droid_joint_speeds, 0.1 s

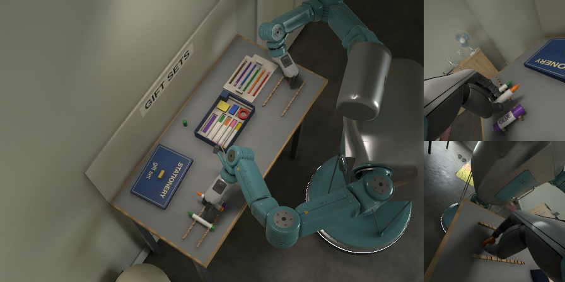R joints 49 64 -30 122 112 -98 -74, 355 -264 28, 0 0 -100, -59 81 0, 3, tips 15 34 124, 16 58 126, 7 44 67. L joints 117 32 -110 102 59 -99 130, 609 236 59, 16 6 -99, -50 -86 -14, 10, tips 15 -34 124, 24 -58 125, 6 -59 125. Torso joints 164. Base. Camera 454 780 1799, 9 -40 -91, -100 -7 -7

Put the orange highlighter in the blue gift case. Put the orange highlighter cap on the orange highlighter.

[0.43, -0.08, 0.10, 0.01, 0.29, -0.17, 0.49, 1.00, 0.000, 0.000, 0.000, 0.000, 0.000, 0.000, 0.000, 0.000, -0.009, -0.02, -0.12, 0.13, 0.82, -0.42, -0.06, 1.02, 1.00, 0.000, 0.000, 0.000, 0.000, 0.000, 0.000, 0.000, 0.000, 0.000, -0.012, 0.000, 0.000, 0.00]
